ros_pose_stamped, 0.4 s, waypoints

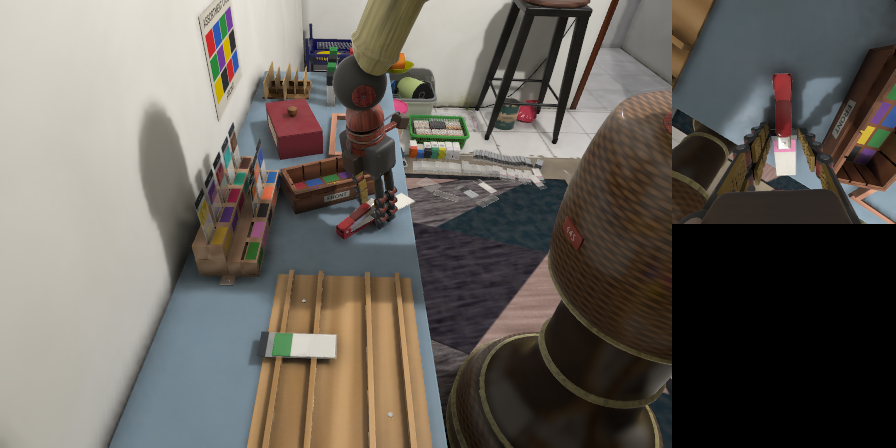R 528 -126 20, -15 -12 -98, 65 -76 -1, 47. Camera 611 536 553, -1 -76 -65, -100 1 0
pose: {position: {x: 0.5278, y: -0.1261, z: 0.0205}, orientation: {x: 0.933, y: 0.346, z: -0.093, w: 0.031}}
gripper: {position: 0.0468}

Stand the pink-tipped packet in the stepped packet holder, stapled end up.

pose: {position: {x: 0.5277, y: -0.1261, z: 0.0201}, orientation: {x: 0.933, y: 0.346, z: -0.094, w: 0.031}}
gripper: {position: 0.0389}
